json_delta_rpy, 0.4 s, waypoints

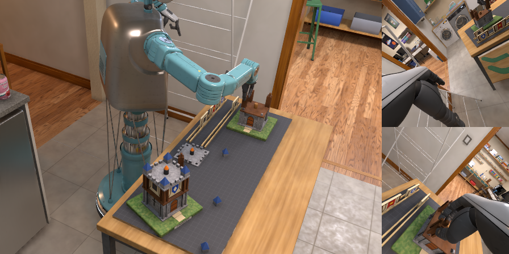R 455 -279 182, -1 4 -100, 72 70 2, 16, tips 15 30 124, 24 61 126, 7 62 125. L 288 392 234, 0 0 -100, -92 39 0, 64, tips 15 8 124, 15 -100 126, 6 -43 74. Base. Camera -339 -1626 1059, 30 76 -57, 94 -32 7

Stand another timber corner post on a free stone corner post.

{"right": {"position": {"x": -0.3, "y": 0.1, "z": -9.3}, "rotation": {"roll": 0.1, "pitch": 0.1, "yaw": 0.0}, "grip": 0.01, "thumb": {"thumb_x": 1.0, "thumb_y": 12.2, "thumb_z": -3.4}, "index": {"index_x": -1.8, "index_y": -6.9, "index_z": -2.4}, "middle": {"middle_x": -0.3, "middle_y": -4.9, "middle_z": -2.0}}, "left": {"position": {"x": 0.1, "y": 0.0, "z": 0.0}, "thumb": {"thumb_x": 0.1, "thumb_y": -0.8, "thumb_z": 0.0}, "index": {"index_x": 0.0, "index_y": -1.5, "index_z": -0.1}, "middle": {"middle_x": 0.0, "middle_y": 0.0, "middle_z": 0.1}}}
